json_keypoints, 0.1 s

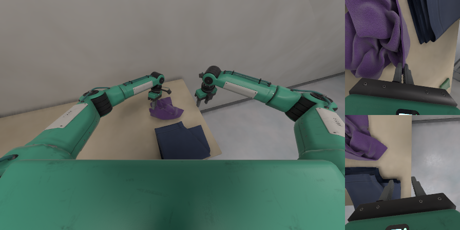R 575 -185 979, -1 0 -100, 42 -91 -1, 49. L 616 134 879, -43 18 -88, -80 36 47, 5. Base. Head 0 57. Camera 127 -1 1548, 54 0 -84, 0 -100 0
{"right": {"points": [575.9, -185.8, 1099.1, 560.0, -154.1, 979.4, 589.3, -216.9, 978.9]}, "left": {"points": [668.2, 112.2, 984.6, 605.9, 138.7, 884.7, 626.3, 129.5, 872.8]}, "base": [0.0, 0.0, 0.000], "head": [0.001, 1.000]}

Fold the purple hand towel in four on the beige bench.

{"right": {"points": [575.8, -185.7, 1099.2, 560.0, -154.0, 979.4, 589.2, -216.8, 979.0]}, "left": {"points": [670.1, 111.2, 976.2, 605.6, 138.8, 878.0, 624.6, 130.2, 866.1]}, "head": [0.003, 0.999]}
